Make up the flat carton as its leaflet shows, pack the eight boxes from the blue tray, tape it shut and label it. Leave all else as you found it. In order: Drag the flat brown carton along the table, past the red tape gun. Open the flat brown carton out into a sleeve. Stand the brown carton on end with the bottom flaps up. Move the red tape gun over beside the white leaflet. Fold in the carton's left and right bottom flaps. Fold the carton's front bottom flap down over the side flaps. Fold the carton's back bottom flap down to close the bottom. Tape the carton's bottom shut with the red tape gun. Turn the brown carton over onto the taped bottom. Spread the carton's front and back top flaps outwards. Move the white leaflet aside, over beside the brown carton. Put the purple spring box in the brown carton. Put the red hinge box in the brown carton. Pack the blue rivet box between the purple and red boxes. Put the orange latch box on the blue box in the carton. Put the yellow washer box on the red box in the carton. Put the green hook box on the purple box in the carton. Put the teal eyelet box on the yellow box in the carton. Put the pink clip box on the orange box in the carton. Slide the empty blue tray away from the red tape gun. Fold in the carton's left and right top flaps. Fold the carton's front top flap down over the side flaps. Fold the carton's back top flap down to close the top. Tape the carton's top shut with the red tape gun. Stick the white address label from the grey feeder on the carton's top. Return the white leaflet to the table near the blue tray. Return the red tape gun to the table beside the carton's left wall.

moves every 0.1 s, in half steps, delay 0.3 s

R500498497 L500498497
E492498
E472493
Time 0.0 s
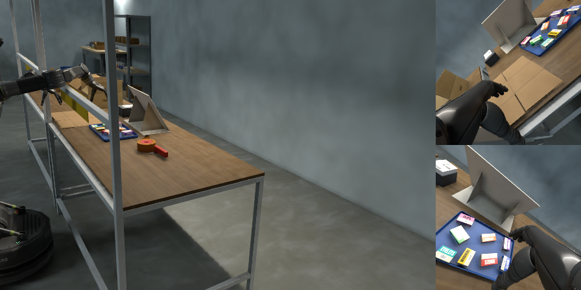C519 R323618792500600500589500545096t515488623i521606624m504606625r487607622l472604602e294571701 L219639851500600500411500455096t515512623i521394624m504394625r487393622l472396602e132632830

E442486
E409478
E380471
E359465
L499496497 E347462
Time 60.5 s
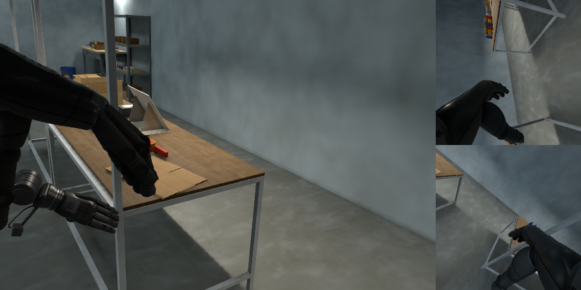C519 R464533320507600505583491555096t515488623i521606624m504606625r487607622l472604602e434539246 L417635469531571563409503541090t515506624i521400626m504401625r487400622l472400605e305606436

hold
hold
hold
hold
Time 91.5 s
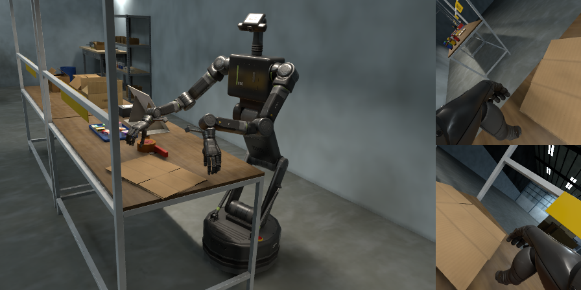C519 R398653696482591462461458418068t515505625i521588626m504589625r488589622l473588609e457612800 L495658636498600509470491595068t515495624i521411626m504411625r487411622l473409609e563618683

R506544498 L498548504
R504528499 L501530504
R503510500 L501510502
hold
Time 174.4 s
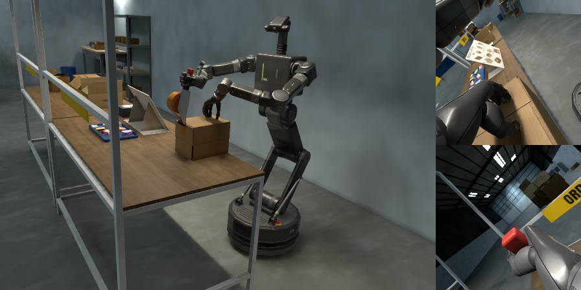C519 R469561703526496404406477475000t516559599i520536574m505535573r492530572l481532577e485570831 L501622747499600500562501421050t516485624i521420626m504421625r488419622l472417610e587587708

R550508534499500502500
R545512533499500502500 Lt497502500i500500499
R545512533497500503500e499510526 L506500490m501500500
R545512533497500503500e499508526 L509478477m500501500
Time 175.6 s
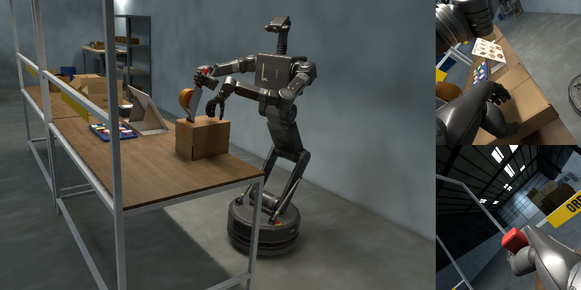C519 R487561716526492404409465478000t516559599i520536574m505535574r492530573l481532577e484573843 L506618726500600500562500421052t514487625i521420625m504419625r488419622l472417610e593584701

R518512513497500497500 L504536495
R541518532493500505500e506526518 L502518501
R559524545489498509500e508532525 Li500499501
R562528547488498511500e509534526
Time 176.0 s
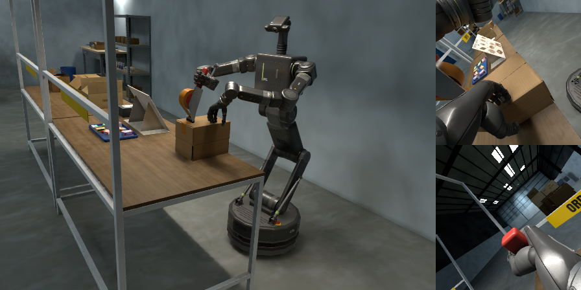C519 R487561717526492404409465478000t516559599i520536574m505535574r492530573l481532577e484573843 L508622716499600501562501421051t515487625i521420625m504421625r488419622l472417610e596584699

R565528547489498509500e511534525 Lm500498501
R565530547489500509500e511534525
R565530547491498508500e513534524 Li500498501
R564530549491498508500e513530522
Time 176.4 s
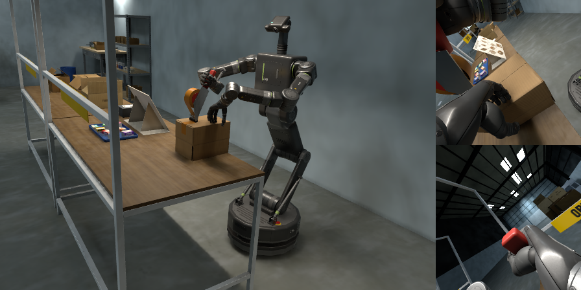C519 R498563726528487405413454481000t516558599i520536574m505535574r492530573l481532577e485577848 L508622716498600501562502421051t515487625i521421625m504421625r488419622l472417610e597584699

R564532549491498508500e514532520 Lm499498501
R564534549489498509500e516534519
R562538547489498509500e520536514
R561540546489498509500e521536512
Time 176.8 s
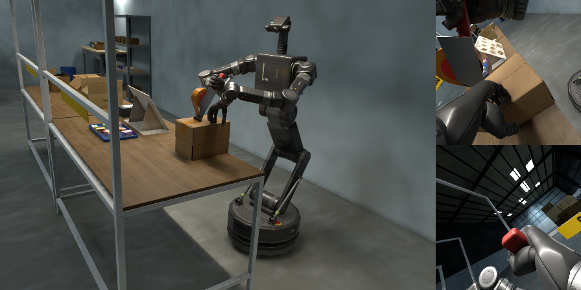C519 R511567736530482406419443485000t516558599i520536574m505535573r492530573l481532577e487583853 L508622716498600502562502421052t515487625i521420626m504420625r488419622l472417610e597584699

R560544543489498509500e519534508
R559546542489498509500e519536508
R557548544488498508500e520536507
R556548542488498508500e522536505
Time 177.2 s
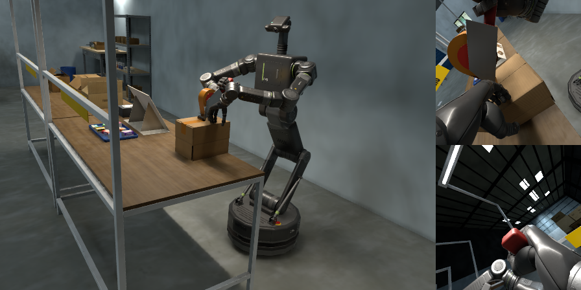C519 R523572745533477408427432491000t516558599i520536574m505535573r492530573l481532577e490588856 L508622716498600502562502421052t515487625i521420626m504419625r488419622l472417610e597584699

R556550542489498509500e523536504
R557550541491498508500e523536504
R545540533495498503500e520528501 Li501499500
Lm500499501
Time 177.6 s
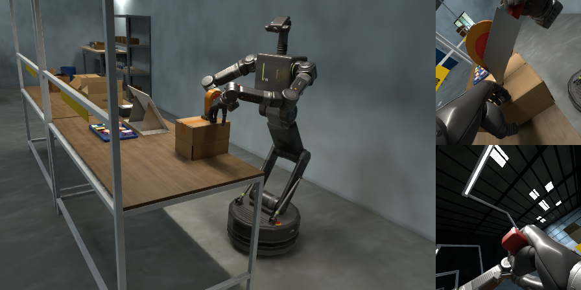C519 R535580754536472411437422499000t516558599i520536573m505535573r492530573l481532577e493594858 L508622716498600502562502421052t515487625i521420626m504419625r488419622l472417610e597584699

R506512502
hold
hold
R521524515498498496500
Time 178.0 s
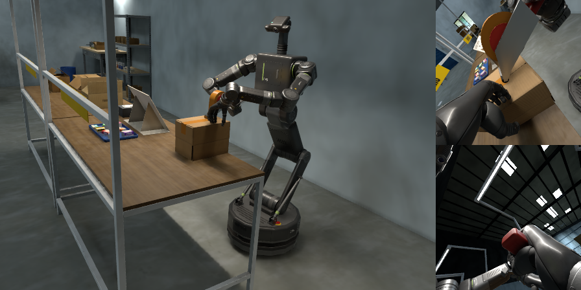C519 R542585760539470413444417504000t516558599i520536573m505535573r492530573l481532577e495598858 L508622716498600501562502421052t515487625i521420625m504419625r488419622l472417610e597584699

R542542531493498505500
R553554540489500509500 Li500499500
R550554537489500509500
R547558534489498509500e525534489
R544560532488498511500e523532485
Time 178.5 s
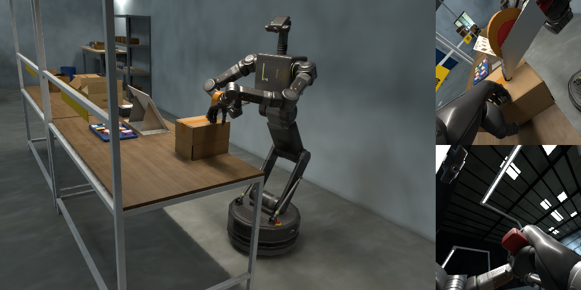C519 R547589764542468415450414508000t516558599i520536573m505535573r492530573l481532577e497600859 L508622716498600501562502421052t515487625i521420625m504420625r488419622l472417610e597584699

R544562529488498511500e526532485 Lm500499501
R542562531490498512500
R542560531490498512500
R542562531490498512500
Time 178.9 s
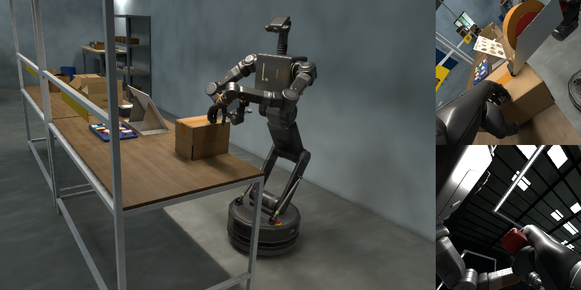C519 R556599771546464419462409519000t516558599i520536573m505535573r492530573l481532577e500605857 L508622716498600501562502421052t515487625i521420625m504420625r488419622l472417610e597584699

R542556528489498509500
R539548528492498509500
R536532525495498506500
R530518523497498503500
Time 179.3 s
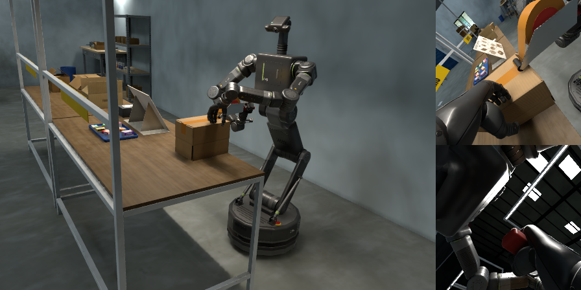C519 R565611778552462423476407529000t516558599i520536573m505535573r492530573l481532577e504609855 L508622716498600501562502421052t515487625i521419625m504419625r488419622l472417610e597584699

R527508520497500500500e510510498
R523504517496500502500
R515500510l504501498 Li500500501
Rl504502498
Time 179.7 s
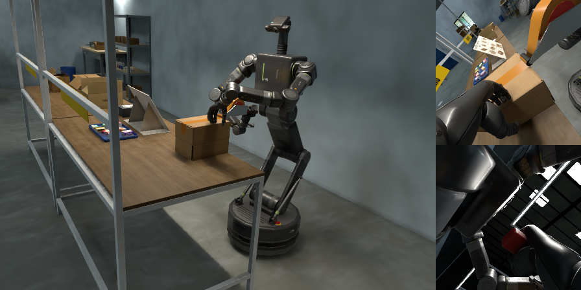C519 R572616783556462426483408534000t516559599i520536573m505535573r492530572l481532577e507613854 L508622716498600501562502421052t515487625i521419625m504419625r488419622l472417610e597584699

hold
hold
R503508500499500504500l504503498
R506520500498500506500
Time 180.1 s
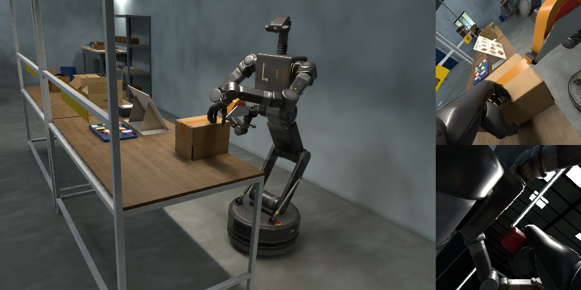C519 R574617785555461427482408536000t516559599i520536573m505535573r492530572l481532577e509614854 L508622716498600501562502421052t515487625i521420626m504419625r488419622l472417610e597584699

R498518496
R489510488 Li500500499
R483502486
R486500488l504503497
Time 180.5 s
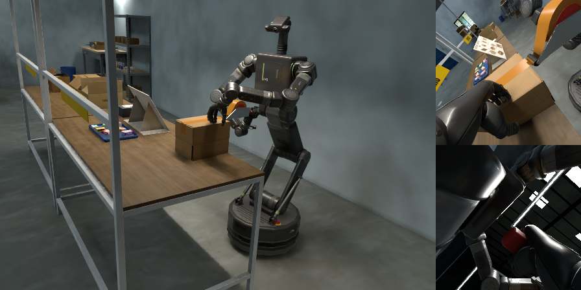C519 R575619785556461427483408536000t516559599i520536573m505535573r492530572l481533577e510615854 L508622716498600502562502421052t515487625i521420626m504420625r488419622l472417610e597584699

R491500492 Lm500499501
Li500500501
Rl504503497
hold
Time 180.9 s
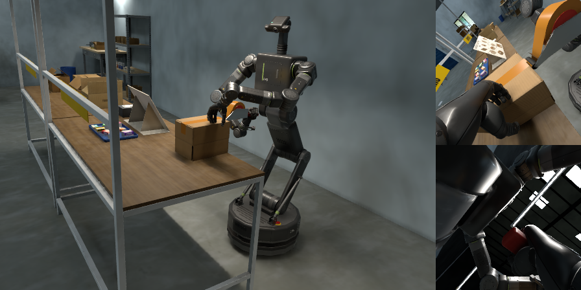C519 R572620783555461427483408536000t516559599i520536573m505535573r492530572l481533577e510615853 L508622716498600501562502421052t515487625i521420625m504420625r488419622l472417610e597584699

hold
R495508496
R494518495
R494528495 Li501500500m501499501
R494530495
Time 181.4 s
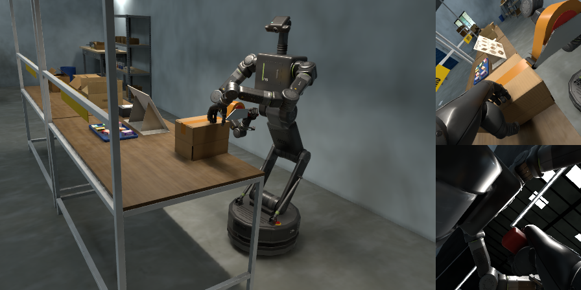C519 R572621783555461426483408536000t516559599i520536573m505535573r492530572l480535577e510615853 L508622716498600501562502422052t515487625i521419625m504419625r488419622l472417610e597584699

R500528500
R505522507
R517512523 Li501501501
R529500540e501500517 L506516502497502495500
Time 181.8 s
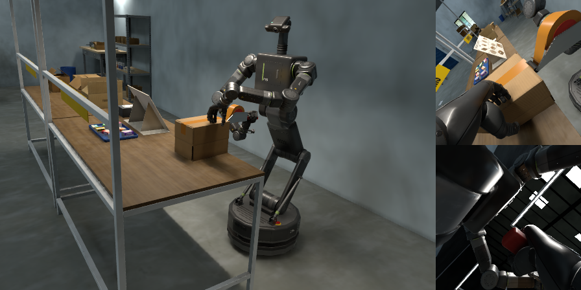C519 R572626783555461426483408536000t516559599i520536573m505535573r492529572l480536576e512617851 L508622715498600501562502422052t515487625i521419625m504420625r488419622l472417610e597584699

R522486558e490490533
R504476566e478478547
R483468575e469468558
R468464581e464456564
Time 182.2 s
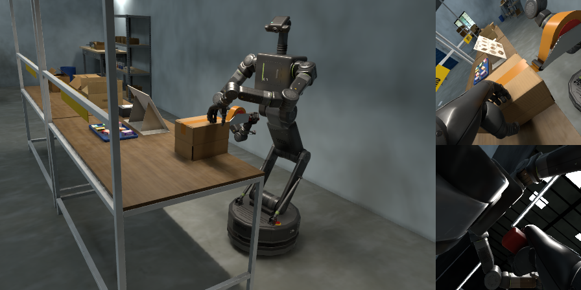C519 R576628788555461427483408536000t516559599i520536573m505535573r492529572l480536576e514619853 L508622715498600501562502421052t515487625i521419626m504419625r488419622l472417610e597584699

R457464582500500506500e461448567 Li501501500m500499501
R449468575504500508500e463440568
R440484559514502514500e466434565
R429502540523502519500e468430559
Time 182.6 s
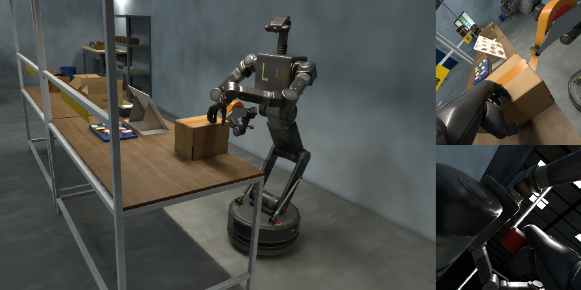C519 R572623804555461426483408536000t516559599i520536573m505535573r492529572l480536576e509613864 L508622715498600501562502421052t515487625i521420626m504420625r488419622l472417610e596584699

R424518525530504523500e473432550
R425524515533504523500
R427524512533504523500
R430524511532504524500 Li501500500
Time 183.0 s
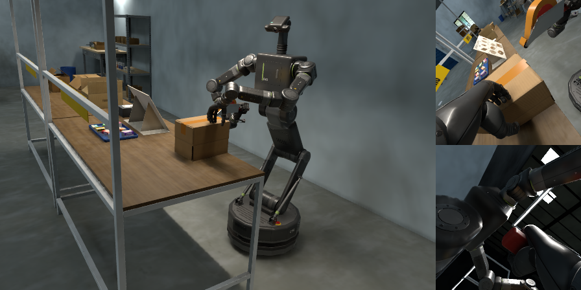C519 R559622815557475422491403525000t516559599i520536573m505535573r492529572l480536576e502599878 L507622716498600501562502421051t515487625i521420626m504421625r488419622l472417610e596584699

R428524510533506526500
R428524510533506526500 Li501499500m500497501
R427524509533506526500
R430524509532504524500
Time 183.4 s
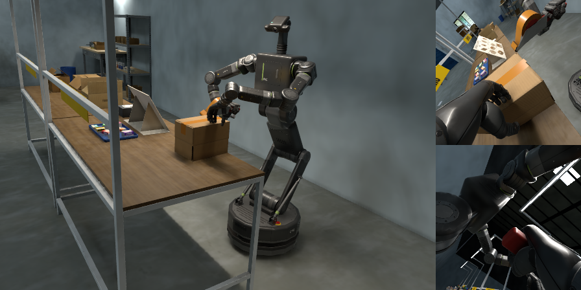C519 R544628817557502418505400502000t516559599i520536573m505535573r492529572l480536576e499587886 L507622716498600501562502421051t515487625i521420625m504421625r488419622l472417610e597584699

R430524509533504523500 Lm500497501
R431524510535504524500
R428524510533506526500
R430524509532506524500 Li500499500
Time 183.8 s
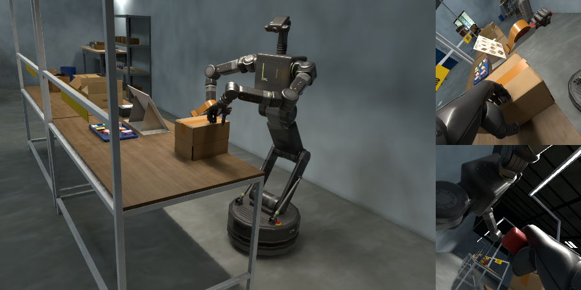C519 R529635820552529420519404478000t516559599i520536573m505535573r492529572l480536576e498577893 L507622716498600501562502421052t515487625i521420625m504420625r488419622l472417610e597584699

R430524509532506524500 Lm500497501
R431524507533504526500
R431524507533504526500
R430524509533504526500
